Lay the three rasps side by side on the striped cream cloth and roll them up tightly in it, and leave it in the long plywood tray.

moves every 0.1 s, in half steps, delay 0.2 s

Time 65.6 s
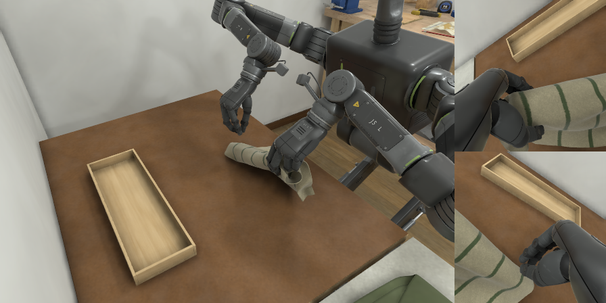C537 R504625442507599488414500450000t515539625i523551626m506550625r490540566l479539560e498566536 L530624400493599512586500550029t514481624i524431626m507443623r490457556l478458551e596600343

R502504501t499475502i503528503m501523503 L503512499
R502506501t501467501i501540500m500540500 L504520499
R504508501t501466498i499530499m499531499 L504524499
R504510501t500477497i497517497m499520497 L504528499
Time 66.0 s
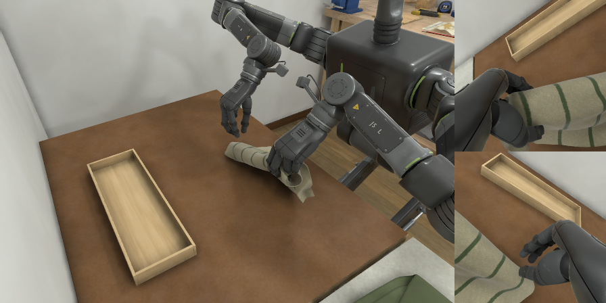C537 R504625442507599488414500450038t515521627i526575629m507573628r490540566l479539560e498567536 L530627400493599512586500550029t514481624i524431625m507443623r490457556l478458551e597602343

R502510501i499509498m500510498 L503526497
R502510501t500495499 L503528497
R502508501 L503528499
R502508501m500501500 L504528499
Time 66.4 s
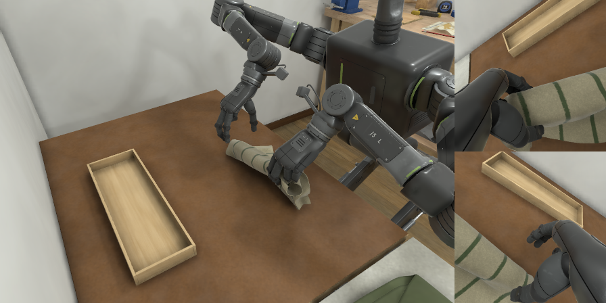C537 R505628442507599488414500450081t515498624i524595626m506595625r490540566l479539560e498568535 L531633399493599512586500550028t514481624i524432625m507443623r490457556l478458551e599605343

R501510503 L504528499
R501510503 L503528499
R502510501 L503528499
R502508501 L503526499
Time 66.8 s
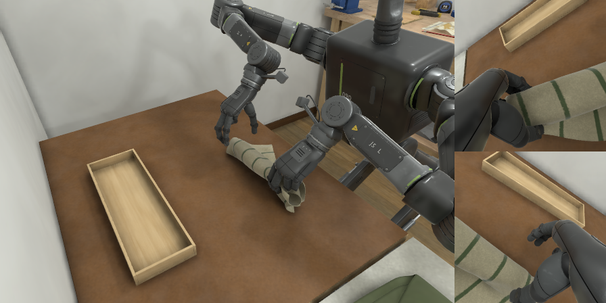C537 R505630443507599488414500450083t515498624i524596626m506596625r490540566l479539560e497569535 L531640399493599512586500550028t514481624i524432625m507443623r490457556l478458551e602609343

R502508501 L505526497
R502508501 L504524499
R504510501 L503520499
R502510501 L502512501
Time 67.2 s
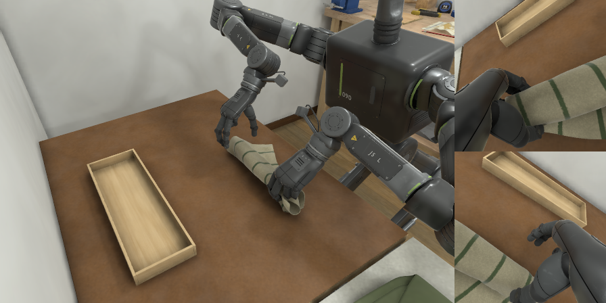C537 R505632442507599488414500450083t515498624i524596626m506596625r490540566l479539560e497570534 L531646398493599513586500550027t514481624i524433625m507443623r490457556l478458551e604612343

R502510501 L502508501e503498499
R502508501
R501508503
R501508503 Lm499504499
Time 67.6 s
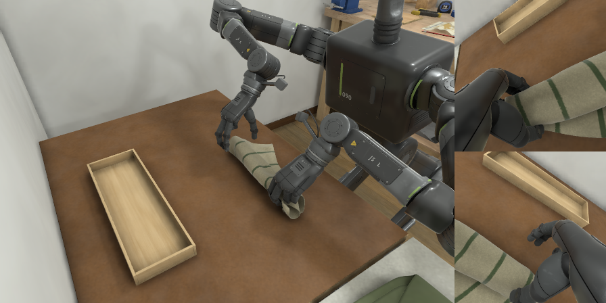C537 R505635442507599488413500450083t515498624i524596626m506596625r490540566l479539560e496572534 L531648398493599512586500550027t514480624i524434625m507444623r490457556l478458551e604613343

R502506501
R502504501
R502502501
hold
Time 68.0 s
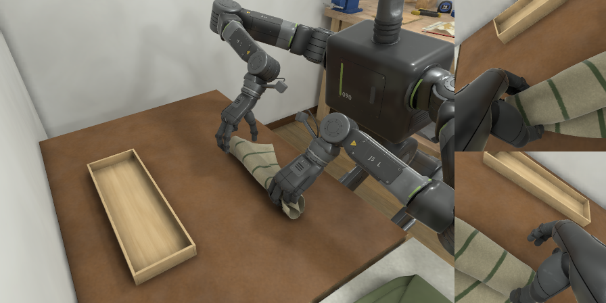C537 R505637442507599488414500450083t515498624i524596626m506596625r490540566l479539560e496573534 L531648398493599512586500550027t514480624i524434625m506444623r490457556l478458551e604613343

hold
R510506508
R517518512
R517534512e496512501
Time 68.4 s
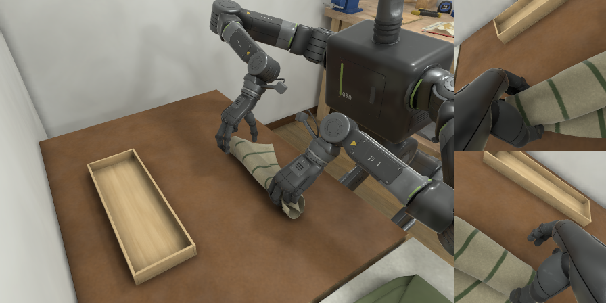C537 R505637443507599488414500450083t515498624i524596626m506596625r490540566l479539560e496573534 L531648398493599512586500550027t514480624i524434625m506444623r490457556l478458551e604613343

R510544508
R505544504
R503538503
R502526501
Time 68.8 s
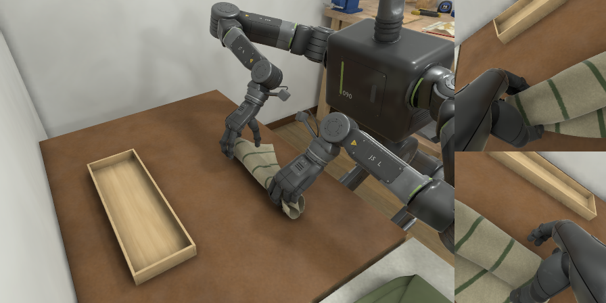C537 R508646445507599488414500450083t515498624i524596626m506596625r490540566l479539560e495577533 L531648398493599513586500550027t514480624i524434625m506444623r490457556l478458551e605612343

R502516501
hold
hold
hold
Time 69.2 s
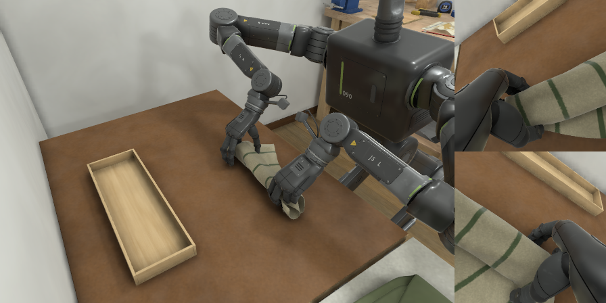C537 R508650445507599488414500450083t515498624i524596626m506596625r490540566l479539560e494580532 L531648398493599512586500550027t514480624i524434625m506444623r490457556l478458551e605612343

Rt500503500i500499500m500497500
Rt500505500i500496500m500495500 L502498501
Rt500505500
R502500501t500505500i500496500m500495500
Rt500505500i500496500m500495500
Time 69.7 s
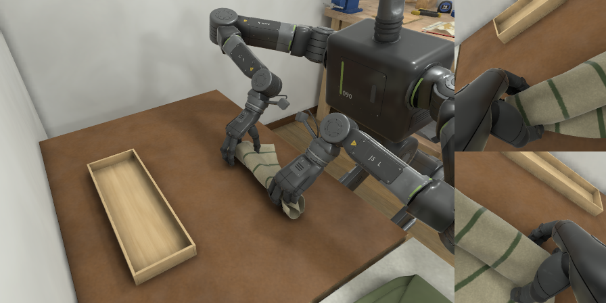C537 R508650445507599488414500450075t515503624i524592626m507593625r490540566l479539560e494580532 L531648398493599512586500550027t514480624i524434625m506444623r490457556l478458551e605612343

Rt500505500i500496500m500495500
Rt500505500i500496500m500495501
Rt499505500i500496500m500495501
Ri500496500m500495500
Rt500505500i500496500m500495500
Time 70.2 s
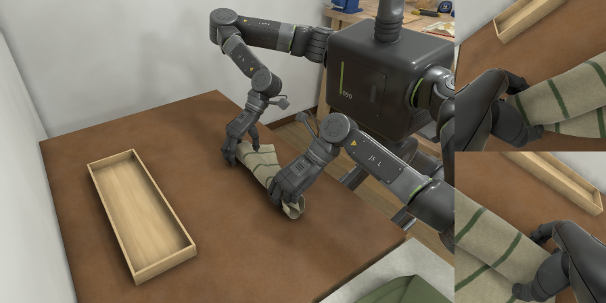C537 R508650445507599488414500450065t515508624i524587626m507589625r490540566l479539560e494580532 L531648398493599512586500550027t514480624i524434625m506444623r490457556l478458551e605612343

Ri500495500m500495500 Lt502481496
Rt500505500i500495500m500495500
Ri500495500
Ri500495500m499495500
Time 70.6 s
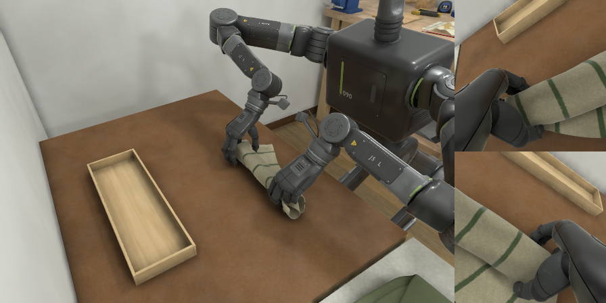C537 R508650445507599488414500450058t515510624i524582626m507585625r490540566l479539560e494580532 L531648398493599512586500550027t514480624i524434625m506444623r490457556l478458551e605612343

Rt500505500i500495500m499495500
Ri500494500
Ri500494500m500495500
Ri500494500m500495500
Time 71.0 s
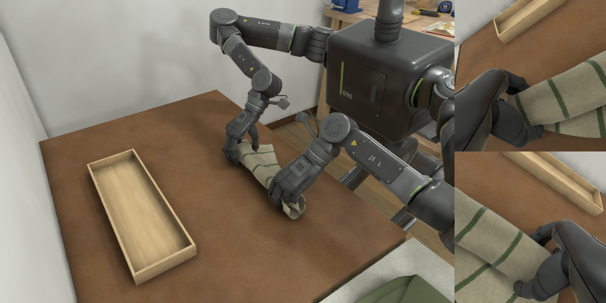C537 R508650445507599488414500450052t515511624i524576626m506580625r490540566l479539560e494580532 L531648398493599512586500551027t514480624i524434625m506444623r490457556l478458551e605612343

Rt500501500i499493500
Ri499497499m500496500
Rt500501500m500496500
Rm500496500
